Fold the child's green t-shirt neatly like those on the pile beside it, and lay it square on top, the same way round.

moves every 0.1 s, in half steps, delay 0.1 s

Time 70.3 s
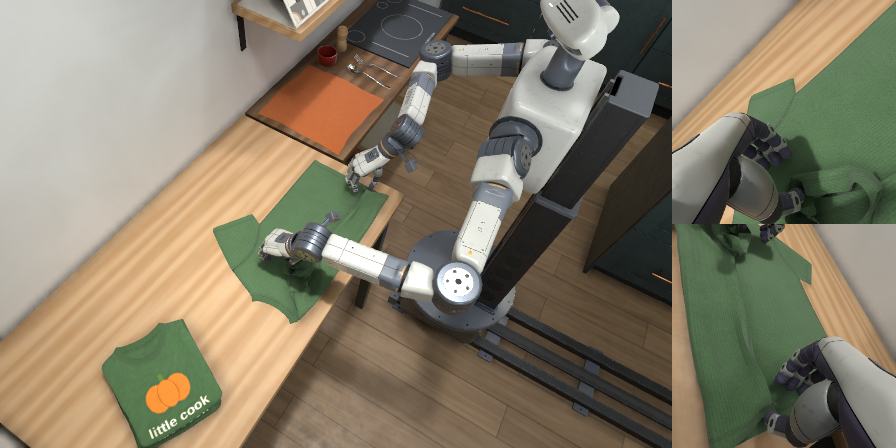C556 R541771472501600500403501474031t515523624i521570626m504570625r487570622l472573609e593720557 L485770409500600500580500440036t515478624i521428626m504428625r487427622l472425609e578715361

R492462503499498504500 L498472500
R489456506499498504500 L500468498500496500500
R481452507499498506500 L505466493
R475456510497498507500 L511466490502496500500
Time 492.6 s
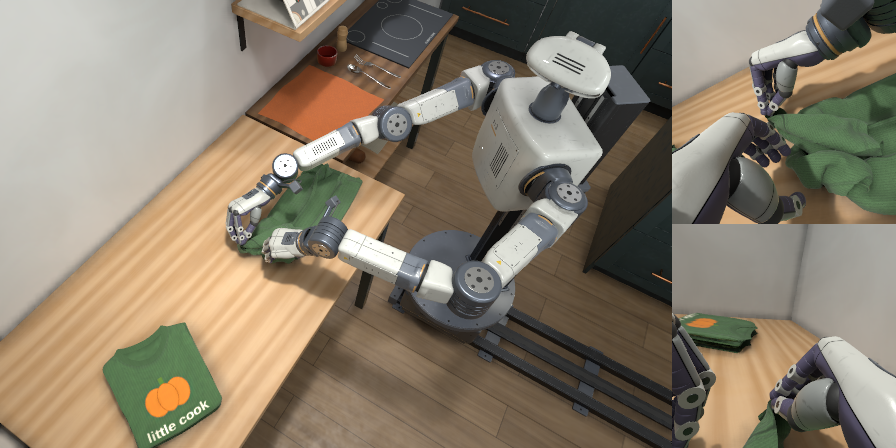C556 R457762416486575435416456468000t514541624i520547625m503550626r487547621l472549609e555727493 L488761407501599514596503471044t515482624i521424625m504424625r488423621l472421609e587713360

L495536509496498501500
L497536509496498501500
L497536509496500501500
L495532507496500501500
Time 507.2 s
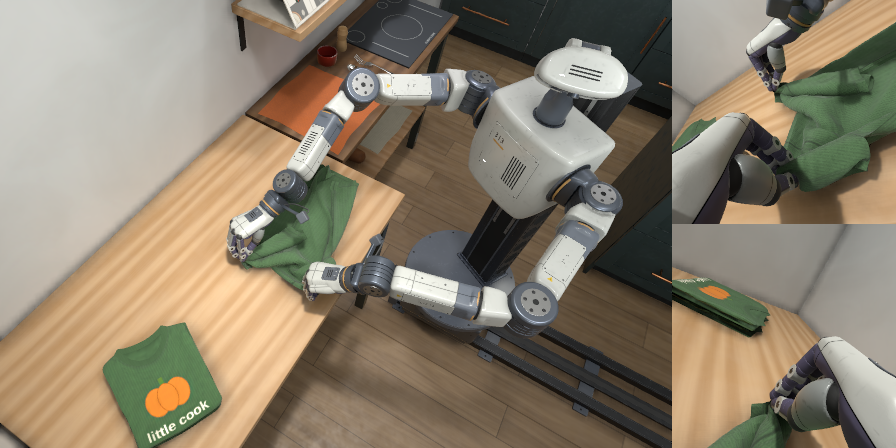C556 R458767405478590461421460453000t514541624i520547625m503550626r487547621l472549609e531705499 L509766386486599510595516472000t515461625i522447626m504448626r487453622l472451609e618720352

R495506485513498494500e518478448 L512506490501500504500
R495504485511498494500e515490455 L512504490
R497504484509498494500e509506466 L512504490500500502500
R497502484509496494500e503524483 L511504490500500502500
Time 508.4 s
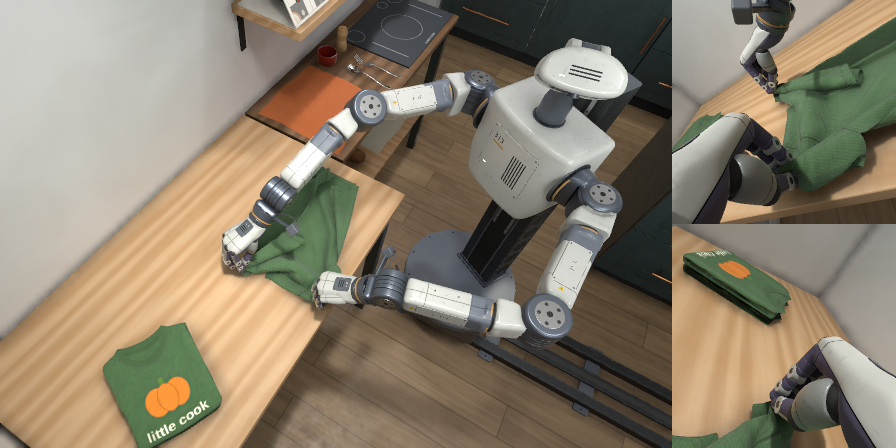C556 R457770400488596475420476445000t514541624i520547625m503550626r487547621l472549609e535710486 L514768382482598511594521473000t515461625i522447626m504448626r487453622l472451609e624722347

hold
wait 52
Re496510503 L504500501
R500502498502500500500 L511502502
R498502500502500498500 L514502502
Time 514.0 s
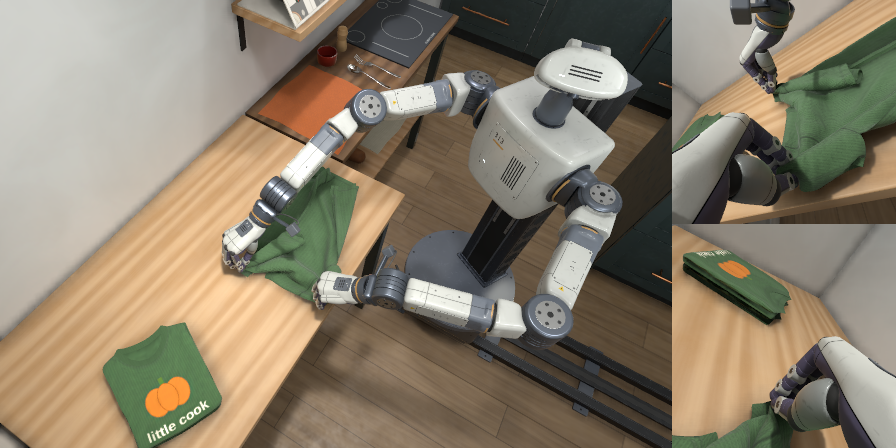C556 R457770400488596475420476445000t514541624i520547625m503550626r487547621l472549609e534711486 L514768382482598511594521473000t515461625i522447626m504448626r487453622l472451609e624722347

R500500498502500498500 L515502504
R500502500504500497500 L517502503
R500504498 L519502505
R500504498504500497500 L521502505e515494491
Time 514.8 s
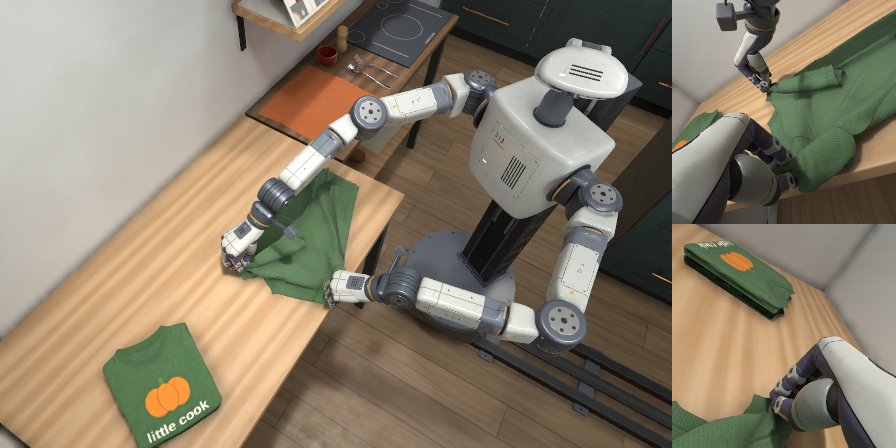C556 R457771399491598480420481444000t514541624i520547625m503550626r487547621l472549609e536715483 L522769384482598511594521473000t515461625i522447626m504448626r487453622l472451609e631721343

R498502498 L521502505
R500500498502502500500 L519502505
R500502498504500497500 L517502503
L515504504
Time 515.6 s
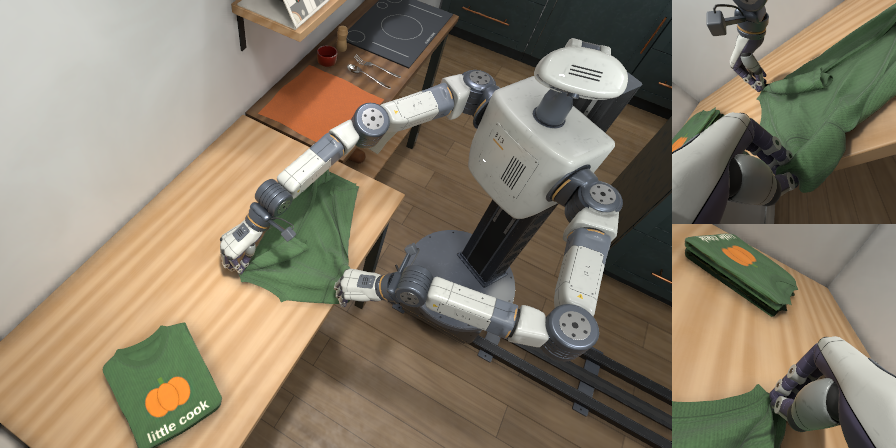C556 R457771399493598482419484443000t514541624i520547625m503550626r487547621l472549609e537717479 L528770385482598511594521473000t515461625i522447626m504448626r487453622l472451609e635721341

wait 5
R500504500504502499500
R500508500506502499500
R500510498506502497500
R498510500506502497500
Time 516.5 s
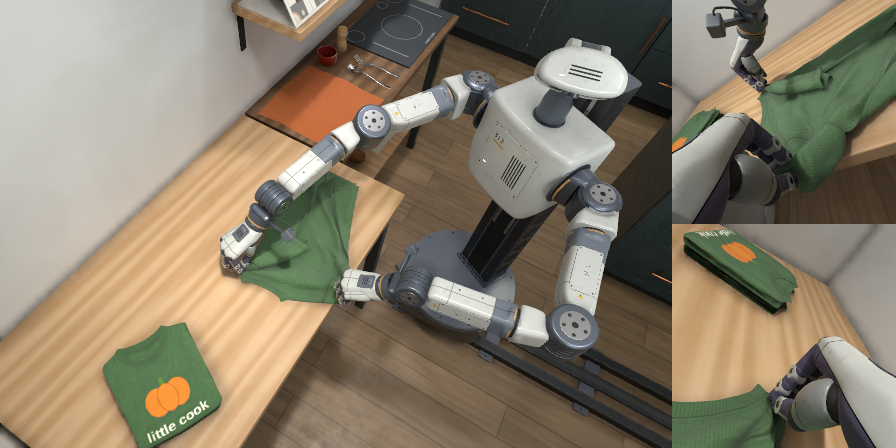C556 R457772399494599485419486444000t514541624i520547625m503550626r487547621l472549609e539718476 L528770385482598511594521473000t515461625i522447626m504448626r487453622l472451609e635721341

R500510500506500499500
R502508502506500499500
hold
hold
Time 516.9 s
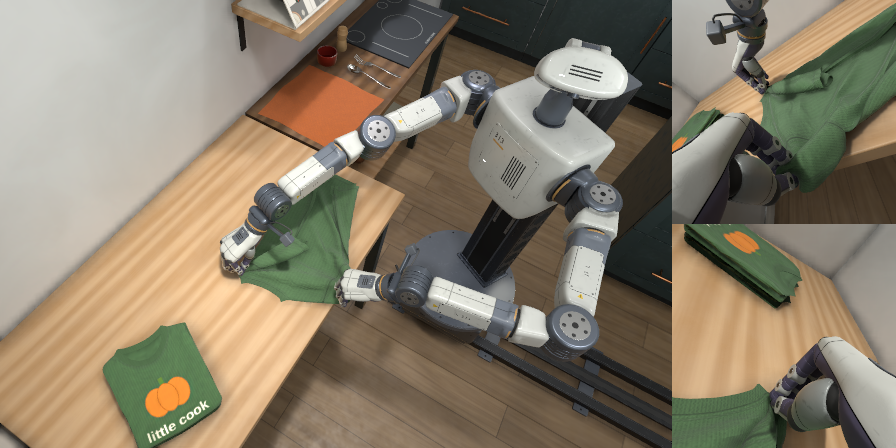C556 R457774399495599488418489444000t514541624i520547625m503550626r487547621l472549609e542721471 L528770385482598511594521473000t515461625i522447626m504448626r487453622l472451609e635721341

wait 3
R502500498t504524489i499488495m501492495r500502501l499502500
Rt502508496i500502499m500504498r500511501l499507501e507510493
R500498500t501488500i501518501m500515499r500521502l499519501e503508495
R498498502t500479502i501520501m501518501r500519500l500521500e503512495
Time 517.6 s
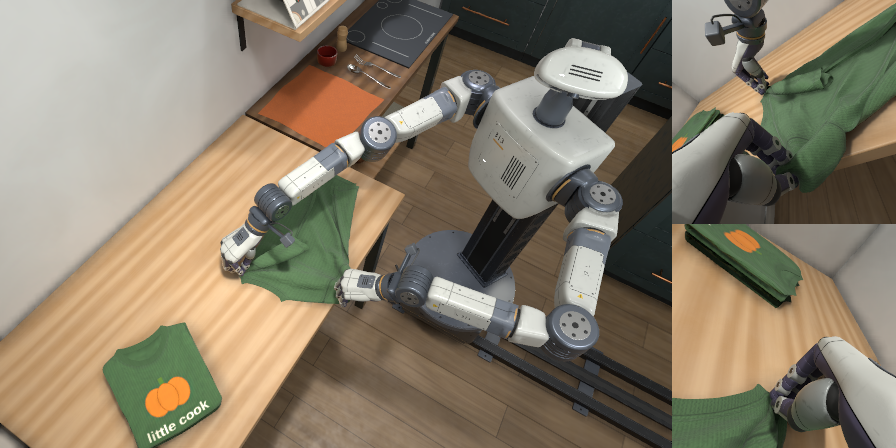C556 R457774399495599488418489444000t514542623i521549625m503552626r487551622l472551610e542721471 L528770385482598511594521473000t515461625i522447626m504448626r487453622l472451609e635721341

R498498502t500478502i500517500m501514499r501512499l501514499e502506498
Rt500489501i500510500m501509500r501507499l501507499e500500498
R500496500l501504499
Rt500501500m500502500r500502500
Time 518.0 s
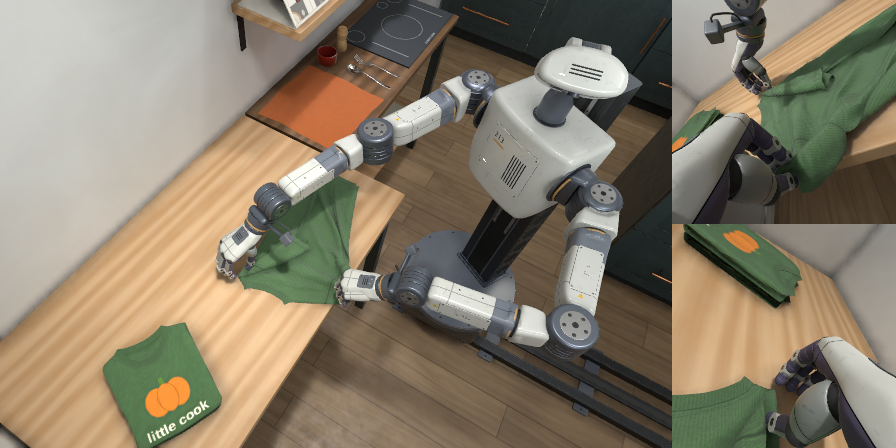C556 R457774399495599488418489444034t515521625i521570625m504571625r488571622l472572609e543722470 L528770385482598511594521473000t515461625i522447626m504448626r487453622l472451609e635721341

R500496500
R500496500
hold
hold
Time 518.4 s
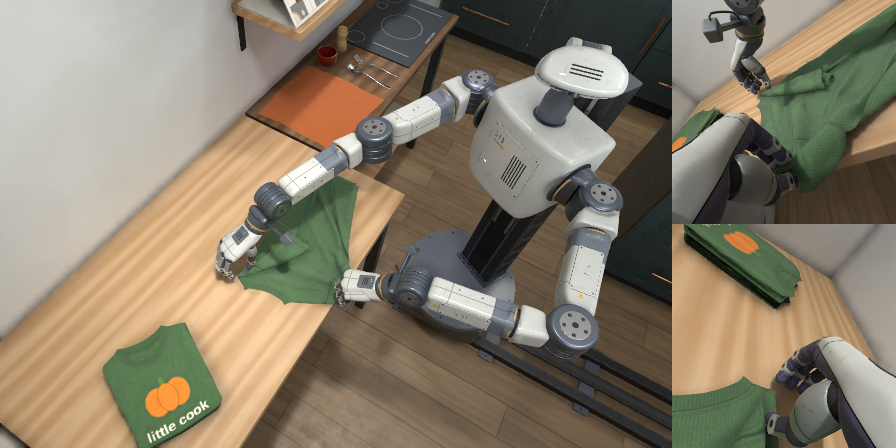C556 R457773399495599488418489444034t515522625i521572626m504572625r488572622l473574609e542721471 L528770385482598511594521473000t515461625i522447626m504448626r487453622l472451609e635721341

hold
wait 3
R500486500502500500500
R502472502502502498500
R505460505502502498500
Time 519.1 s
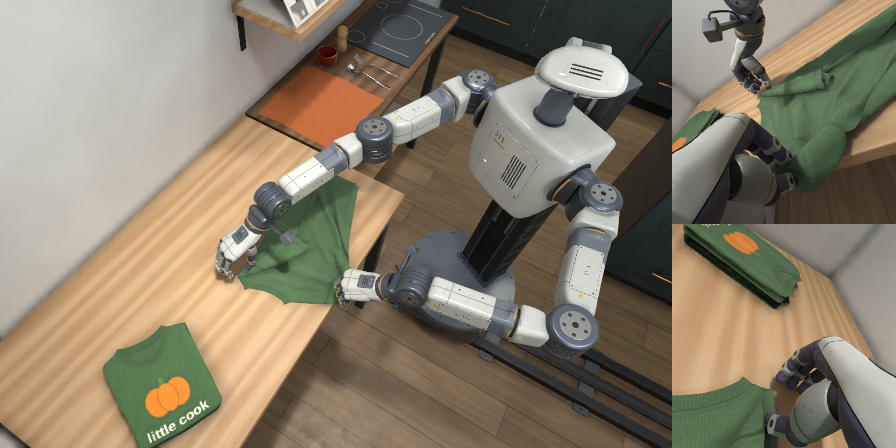C556 R457772399495599489418490444034t515522625i521572626m504572625r488572622l473574609e542721471 L528770385482598511594521473000t515461625i522447626m504448626r487453622l472451609e635721341

R504458512502502500500
R505454515502502500500
R507454517504504497500
R506450521
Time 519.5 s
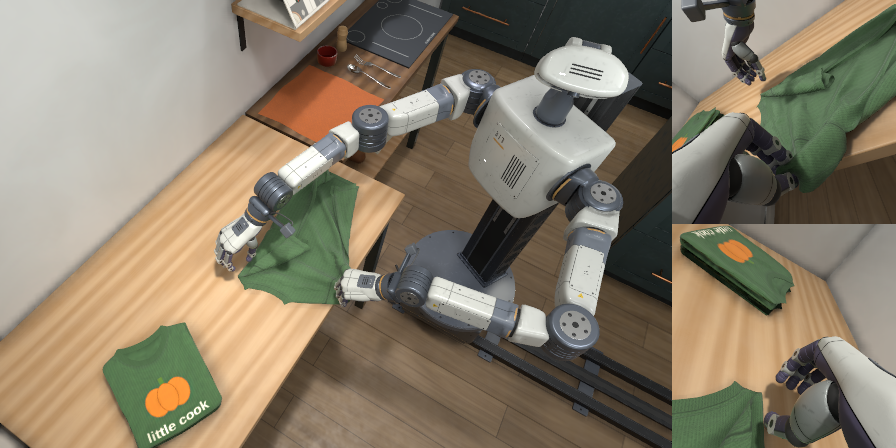C556 R458764401496599490417491445034t515522625i521572626m504572625r488572622l473574609e538717478 L528770385482598511594521473000t515461625i522447626m504448626r487453622l472451609e635721341

R507450527504502497500
R506450537504504497500
R507450543503504495500
R508452549
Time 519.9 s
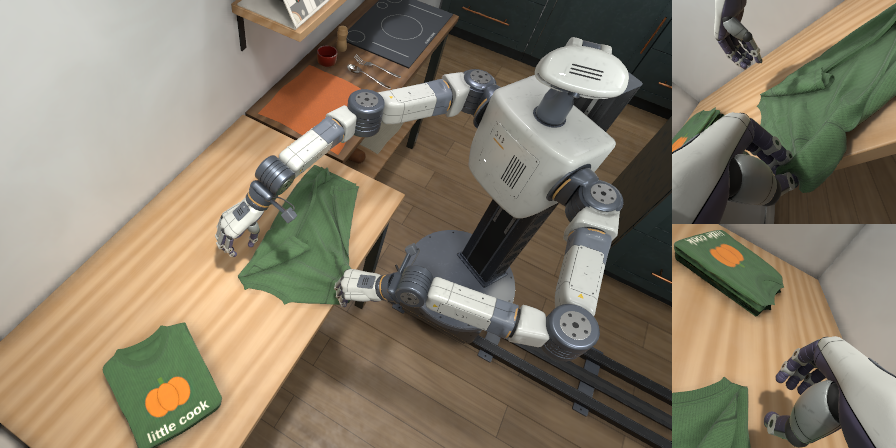C556 R459753407497600493415494447034t515522625i521572626m504572625r488572622l473574609e534711487 L528770385482598511594521473000t515461625i522447626m504448626r487453622l472451609e635721341

R511452553504502497500
R512456561504504497500
R513456563503504495500
R515462566503504495500
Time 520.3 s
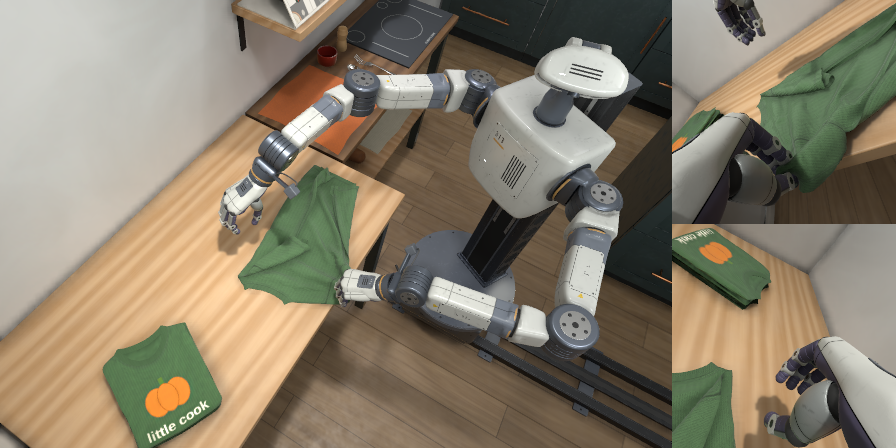C556 R462742420499600495414497449034t515522625i521572626m504572625r488572622l473574609e530704504 L528770385482598511594521473000t515461625i522447626m504448626r487453622l472451609e635721341

R517462566503504495500
R521466565504504497500
R523466565504504497500
R527470562504504497500
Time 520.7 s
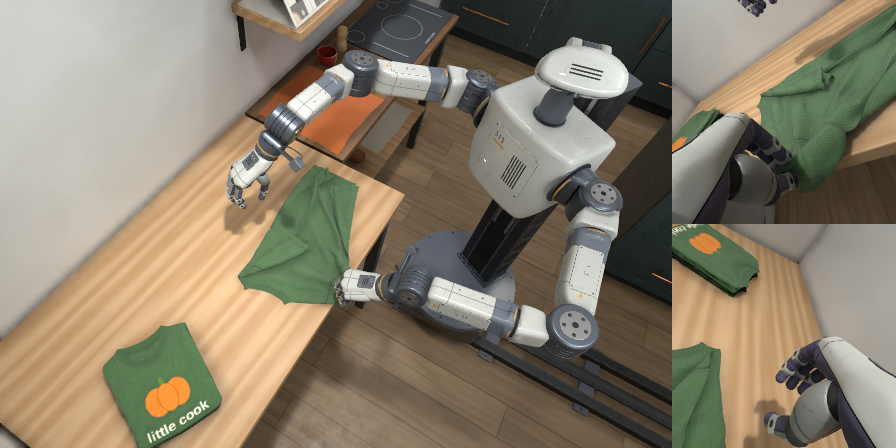C556 R465736431501600497413499451034t515522625i521572626m504572625r488572622l473574609e530701514 L528770385482598511594521473000t515461625i522447626m504448626r487453622l472451609e635721341

R528472560503504495500
R530474556505504495500
R529474554
R531478552504502497500
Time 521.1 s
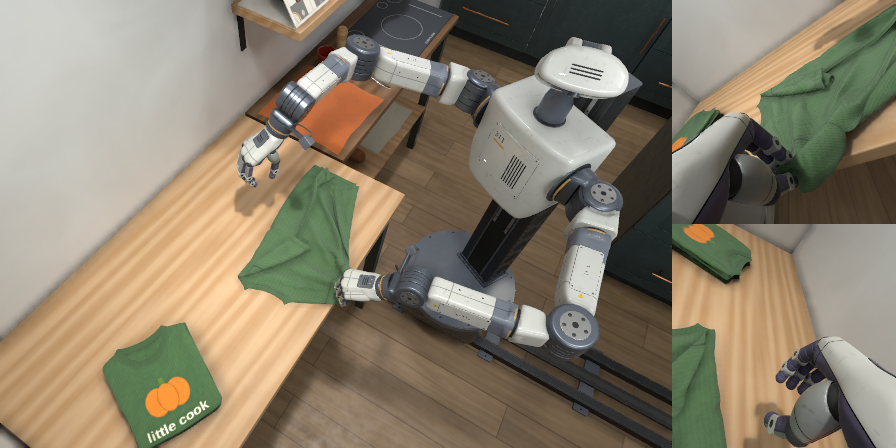C556 R471730444503600499411502454034t515522625i521572626m504572625r488572622l473574609e531698527 L528770385482598511594521473000t515461625i522447626m504448626r487453622l472451609e635721341

R531480550504504497500
R528482546504504497500
R525484540
R525484538502502498500
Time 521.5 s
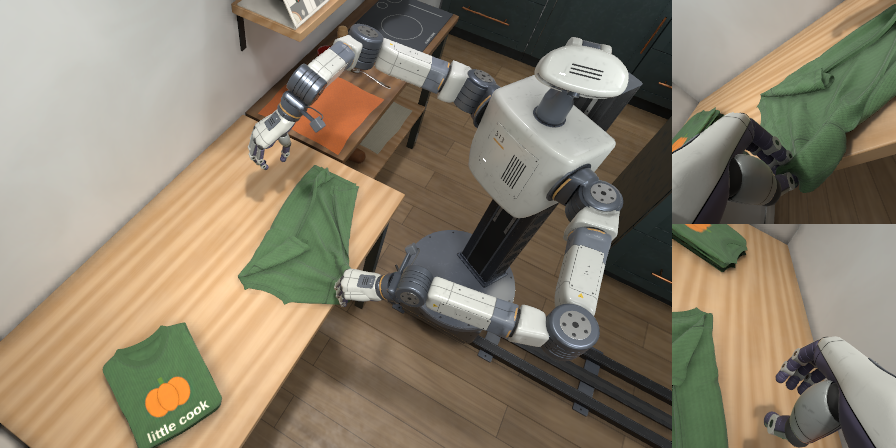C556 R478725456504600502410505457034t515522625i521572626m504572625r488572622l473574609e534697539 L528770385482598511594521473000t515461625i522447626m504448626r487453622l472451609e635721341

R524486535503502495500
R521488531
R518490525502502498500e510490523
R511492516
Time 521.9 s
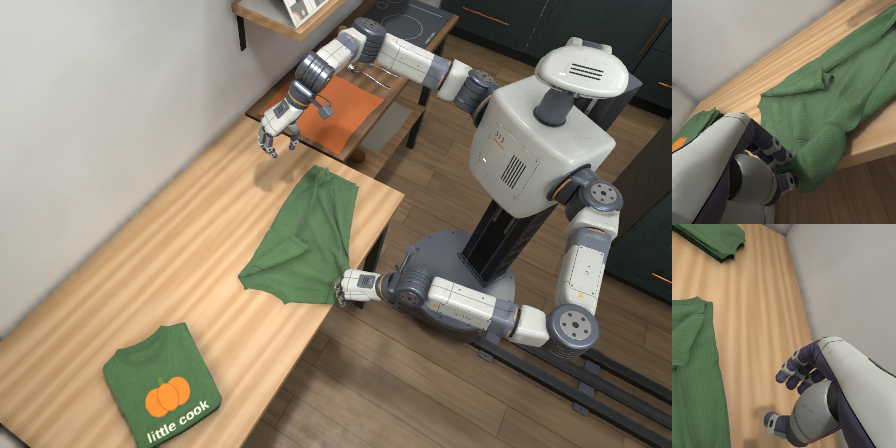C556 R483722463506600503410507458034t515522625i521572626m504572625r488572622l473574609e536696545 L528770385482598511594521473000t515461625i522447626m504448626r487453622l472451609e635721341

hold
hold
hold
hold
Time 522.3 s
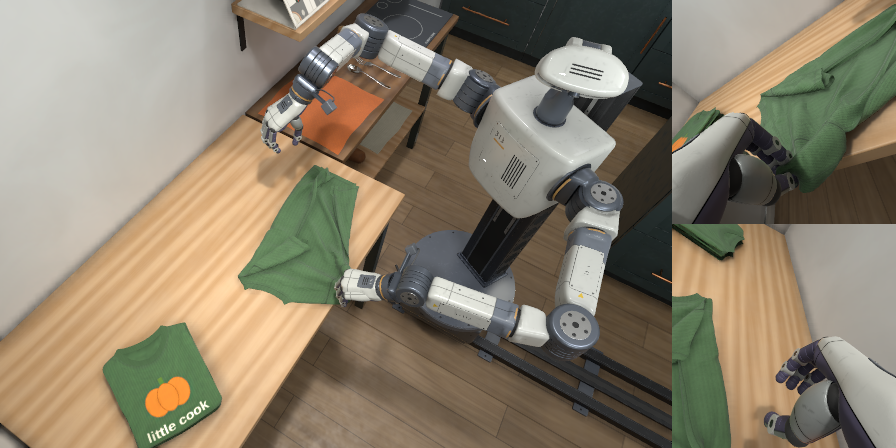C556 R484722464507600503409507458034t515522625i521572626m504572625r488572622l473574609e536695545 L528770385482598511594521473000t515461625i522447626m504448626r487453622l472451609e635721341

R511504504500502500500
R524508510500504500500
R535510514500506500500
R539510516500508500500
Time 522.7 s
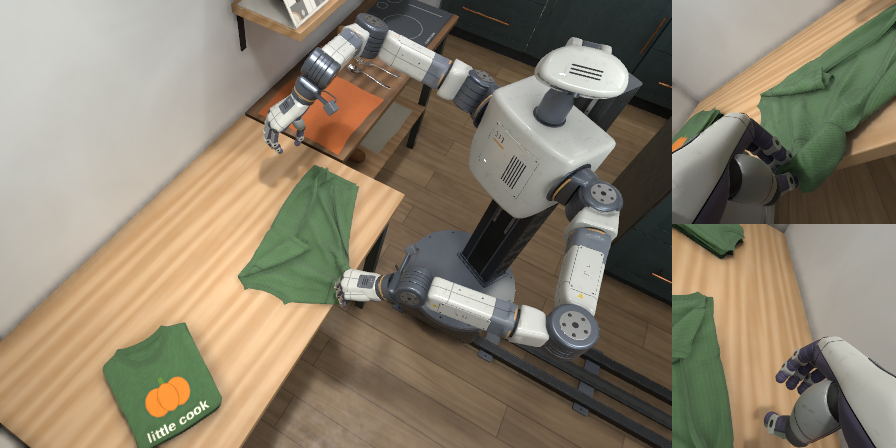C556 R487723465507600503409507460034t515522625i521572626m504572625r488572622l473574609e537696548 L528770385482598511594521473000t515461625i522447626m504448626r487453622l472451609e635721341

R543512517500510500500
R548514518500510500500
R552516520500510500500
R554516521500510500500
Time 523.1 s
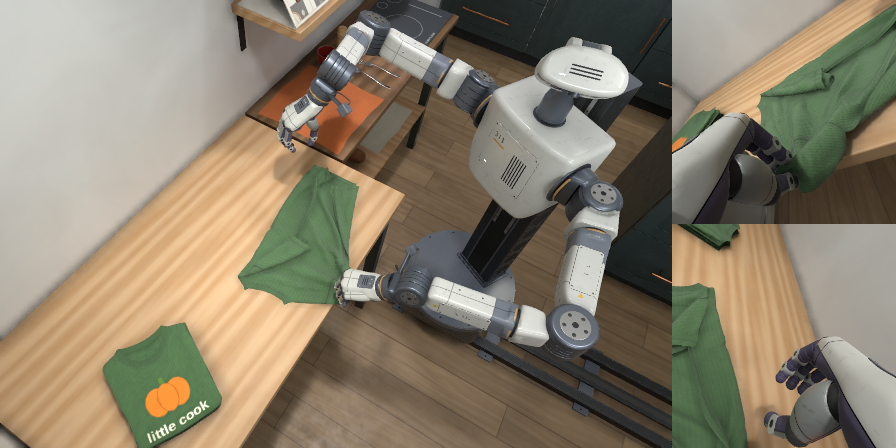C556 R497725469506600502406507466034t515522625i521572626m504572625r488572622l473574609e540698554 L528770385482598511594521473000t515461625i522447626m504448626r487453622l472451609e635721341

R554516521502510500500
R554516521502510500500
R552514520500510498500
R550514520500510498500
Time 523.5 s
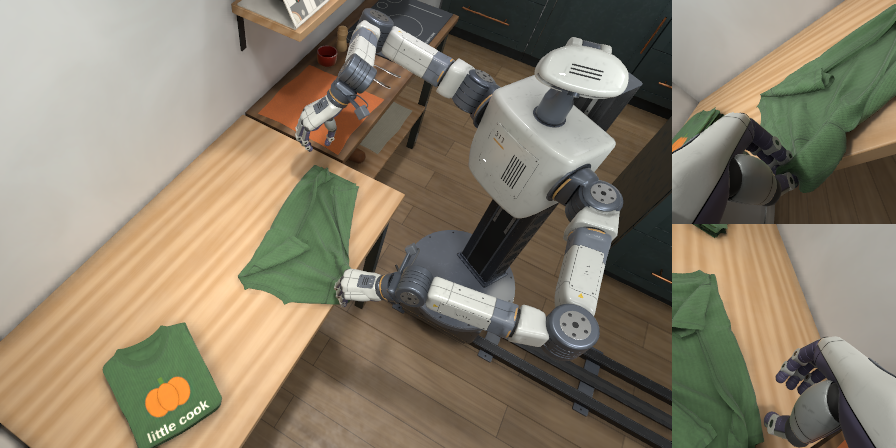C556 R508729473506600502404506473034t515522625i521572626m504572625r488572622l473574609e542699559 L528770385482598511594521473000t515461625i522447626m504448626r487453622l472451609e635721341

R546514519500508500500
R541512517500508500500
R537510512500508498500
R530508509
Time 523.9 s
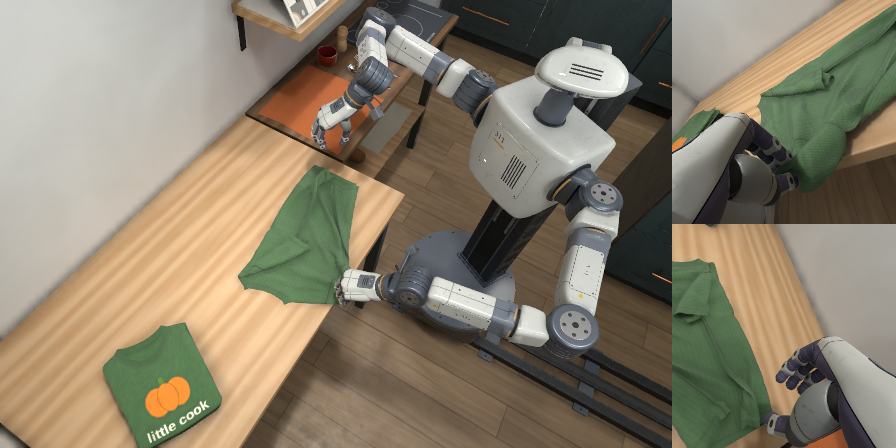C556 R516731476506600501402506479034t515522625i521572626m504572625r488572622l473574609e544700562 L528770385482598511594521473000t515461625i522447626m504448626r487453622l472451609e635721341

R517504505502502500500
R507502503
hold
hold
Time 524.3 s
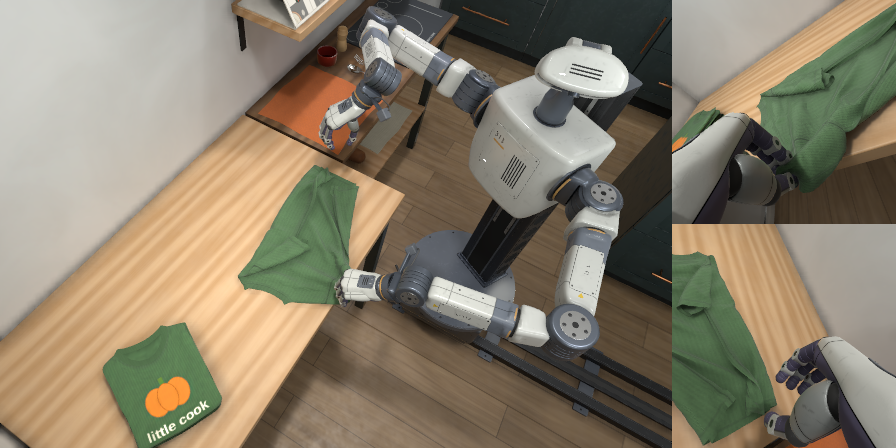C556 R520732478506600502402507481034t515522625i521572626m504572625r488572622l473574609e545700563 L528770385482598511594521473000t515461625i522447626m504448626r487453622l472451609e635721341

hold
R500500498 L502500498
R499500496 L503500495 B500500498
R499500492e500490500 L505500493 B500500497
R498500490500498500500e499488494 L507500491500498500500 B500500495
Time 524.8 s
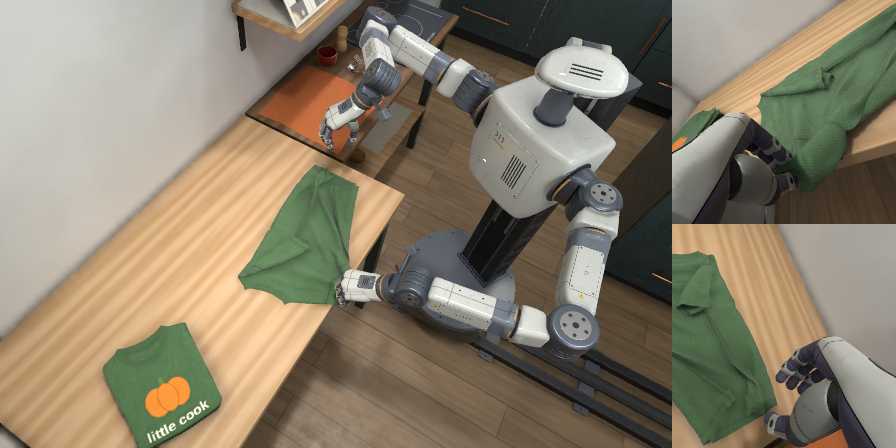C556 R520732477507600502402507482034t515522625i521572626m504572625r488572622l473574609e545699563 L528770385482598511594521472000t515461625i522447626m504448626r487453622l472451609e635721341

R500498486e494492491 L508500488500496500500 B500500493
R501500484500496500500 L511500484 B500500492
R501500480500496500500 L513500482500496500500 B500500490
R500500476500494500500 L516500477500494500500 B500500489
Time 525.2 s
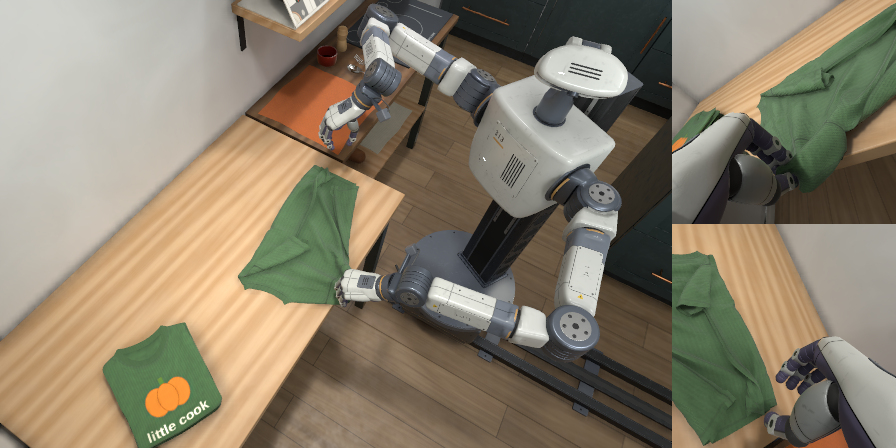C556 R520732477507600502402507482034t515522625i521572626m504572625r488572622l473574609e545698563 L528770384482598511594521472000t515461625i522447626m504448626r487453622l472451609e635721341

R500500474498494500500 L518500477500494500500 B500500487
R501500471498494500500 L520500472500494500500 B500500486
R501500469500494500500 L521500470500494500500 B500500484
R500500465500492500500 L525500467500494500500 B500500483
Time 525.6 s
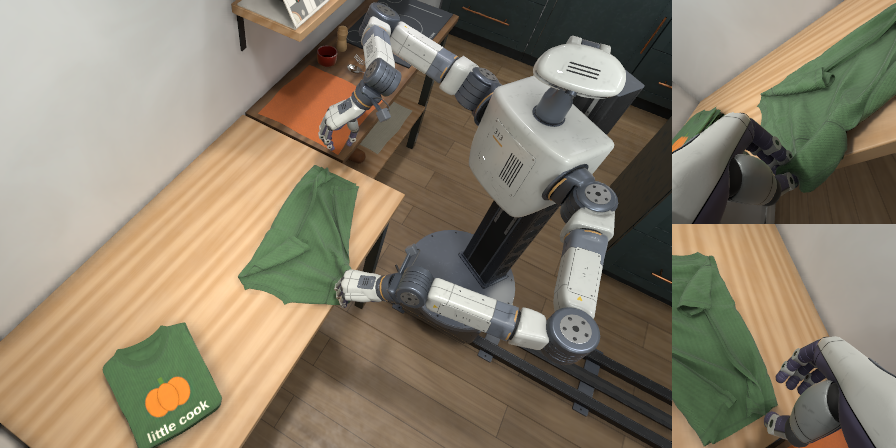C556 R520732477507600502402507481034t515522625i521572626m504572625r488572622l473574609e546697563 L528770384481598511594521473000t515461625i522447626m504448626r487453622l472451609e635721339

R500500462500492500500 L527500467500492500500 B500500482
R501500459500492500500 L527500465500490500500 B500500481
R501500457500492500500 L528500463500492500500 B500500479
R501500457500492500500 L530500461500492500500 B500500478
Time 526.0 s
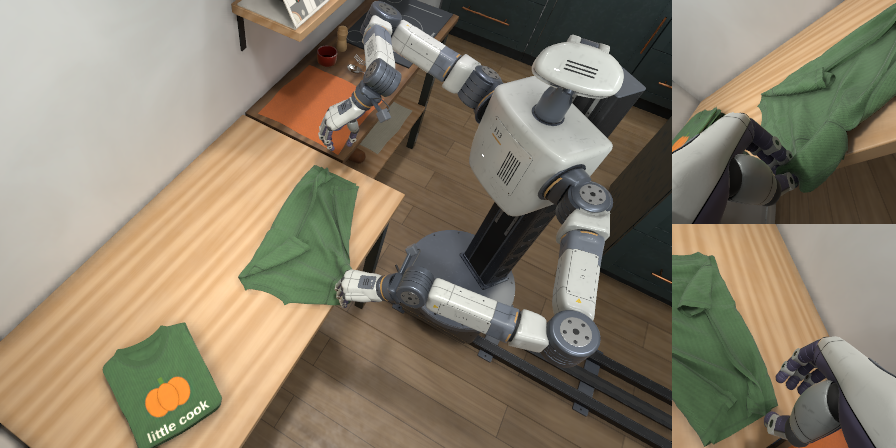C556 R520732477507600502402507481034t515522625i521572626m504572625r488572622l473574609e548696563 L528770384481598511594521473000t515461625i522447626m504448626r487453622l472451609e634721337

R501500455500490500500 L532500458500490500500e540492487 B500500478
R502500453500490500500 L534500458500490500500e542492487 B500500477
R502500453500490500500 L535500456500490500500e546492486 B500500476
R502500451500490500500 L535502454500490500500 B500500476
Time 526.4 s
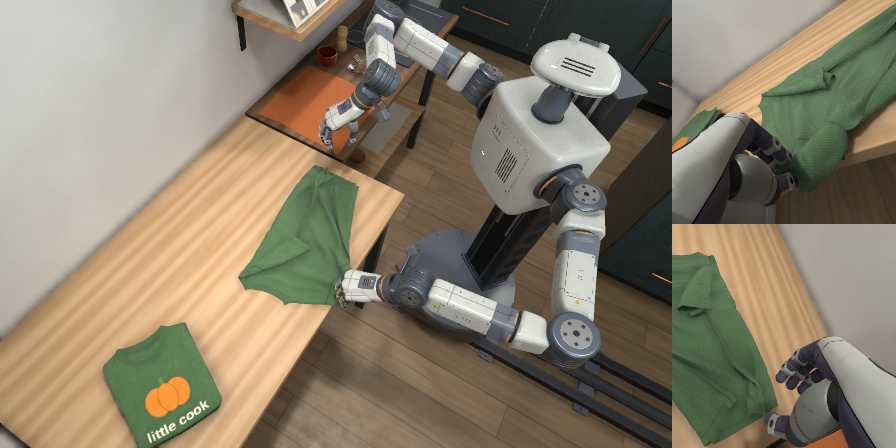C556 R520732477507600502402507481034t515522625i521572626m504572625r488572622l473574609e550695563 L528770384481598511594521473000t515461625i522447626m504448626r487453622l472451609e634720336

R500498451500490500500 L535500454500490500500 B500500476
R502500449500490500500 L535500454500490500500 B500500475
R502500449498490500500 L535500456500490498500 B500500475
R502502449498488500500 L535500454500490498500 B500500475
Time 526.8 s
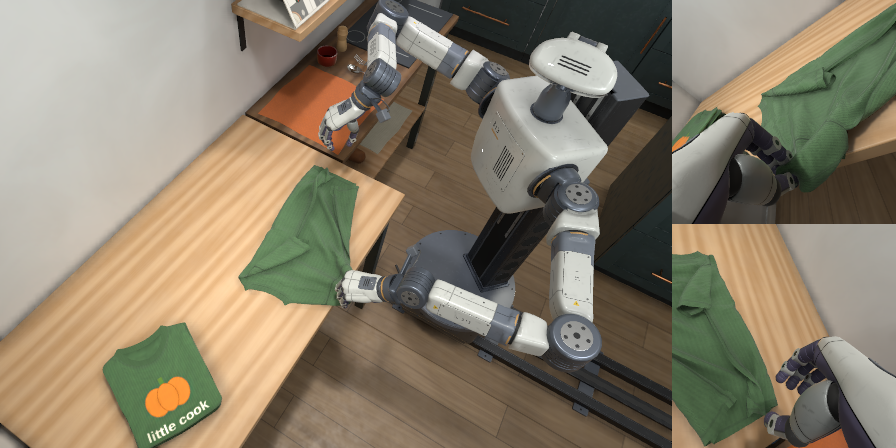C556 R520732477507600502402507481034t515522625i521572626m504572625r488572622l473574609e552694563 L528770384481598511594521473000t515461625i522447626m504448626r487453622l472451609e634719335

R502500451500488500500 L535500456500490500500 B500500476
R502500451500490500500 L537500453500490500500 B500500476
R502500451500490500500 L535500456500490500500 B500500476
R502500451500490500500e487490462 L533500456500490500500 B500500476
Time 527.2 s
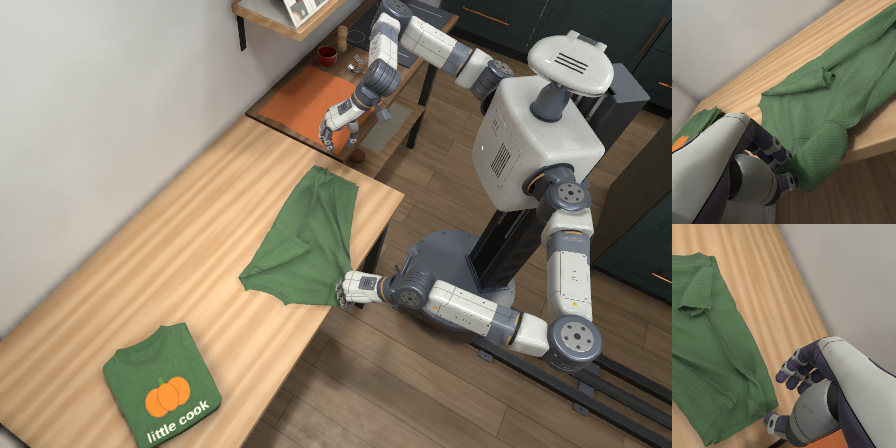C556 R520732476507600502402507481034t515522625i521572626m504572625r488572622l473574609e555693563 L529770384481598511594521473000t515461625i522447626m504448626r487453622l472451609e633718334

R500500453500490500500 L532500458500490500500 B500500476
R501500455500490500500 L532500458500490500500 B500500477
R501500455500490500500 L532500460500490500500 B500500478
R501500457500492500500 L530500463500492500500 B500500480
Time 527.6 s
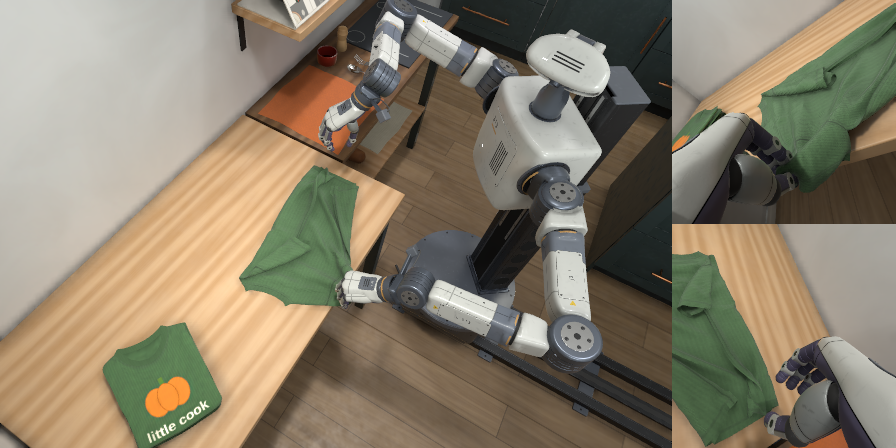C556 R520732476507600502402507480034t515522625i521572626m504572625r488572622l473574609e558692562 L529770384481598511594521473000t515461625i522447626m504448626r487453622l472451609e633718334

R501500459500492500500 L528500463500492500500 B500500480
R502500463500492500500 L527500465500492500500 B500500481
R500500465498492502500 L525500467500492500500 B500500482
R501500467498494502500 L523500470500492500500 B500500484
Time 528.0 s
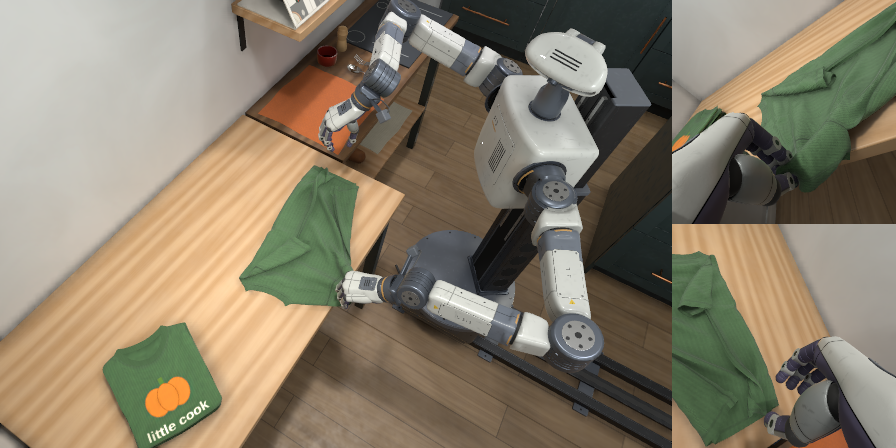C556 R520732476507600502402507480034t515522625i521572626m504572625r488572622l473574609e561691562 L529770384481598511594521473000t515461625i522447626m504448626r487453622l472451609e633717334

R501500469500494500500 L522500472500494500500 B500500485
R501500471500494500500 L520500474500494500500 B500500487
R500500476500494500500 L516500477 B500500488
R501500480500496500500 L515500481500496498500 B500500490
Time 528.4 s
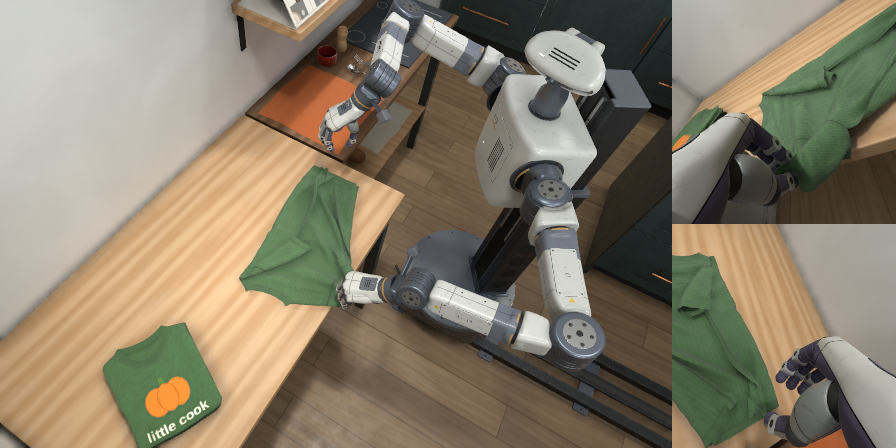C556 R520732476506600502402507480034t515522625i521572626m504572625r488572622l473574609e562691561 L529770383481598511594521473000t515461625i522447626m504448626r487453622l472451609e634716335

R501500484 L511500484500496498500 B500500491
R501500484500498500500 L510500486500496500500 B500500493
R500500488500496500500 L508500488 B500500494
R499500492 L507500493 B500500496
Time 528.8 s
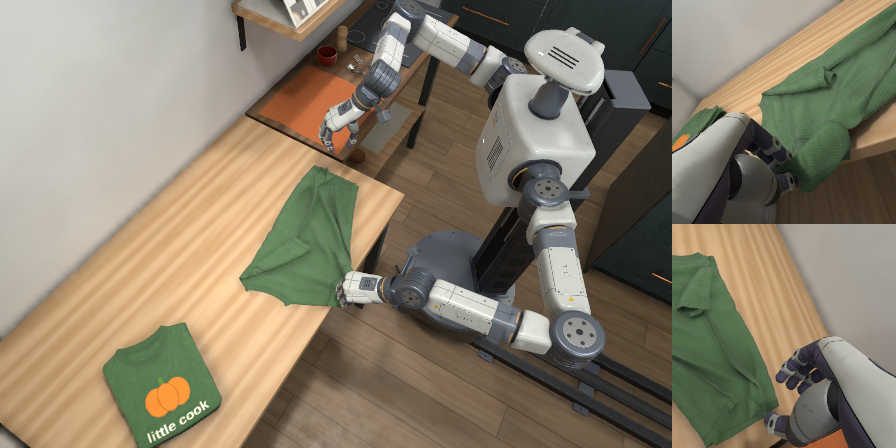C556 R520732476507600502402507480034t515522625i521572626m504572625r488572622l473574609e563691560 L529770383481598511594521474000t515461625i522447626m504448626r487453622l472451609e634715335

R499500496 L504500497
hold
hold
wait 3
L498494500
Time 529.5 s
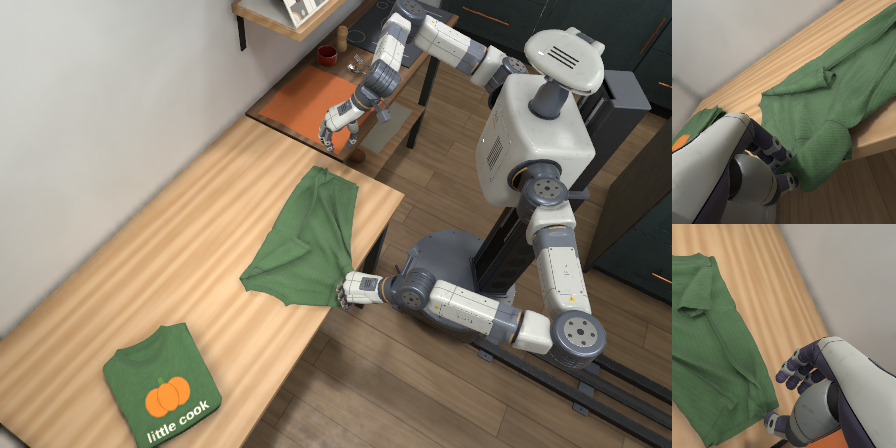C556 R520732476507600502402507480034t515522625i521572626m504572625r488572622l473574609e564691560 L529770383481598511594521473000t515461625i522447626m504448626r487453622l472451609e634715335

L496490501500500498500
L494486503
L495484505499500496500
L493482505497500496500
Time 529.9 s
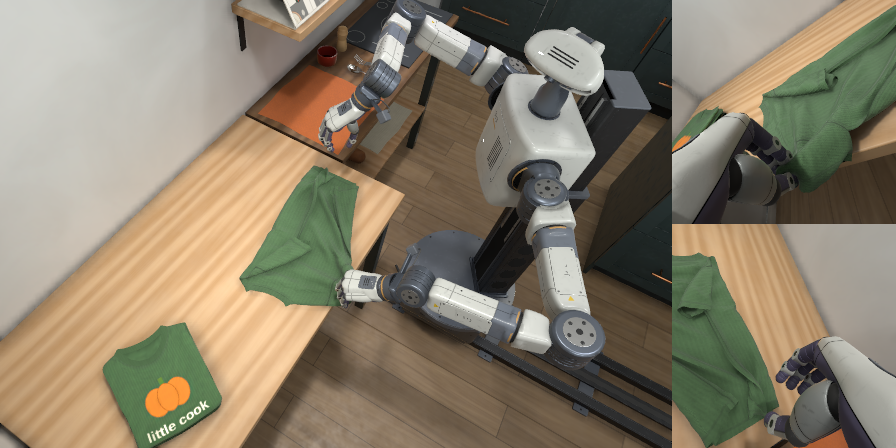C556 R520732476507600502402507480034t515522625i521572626m504572625r488572622l473574609e564691560 L528768384482598510594520473000t515461625i522447626m504448626r487453622l472451609e633715335

L491482506497502494500
L487480506497502494500
L485480509497500492500
L482480511496500490500
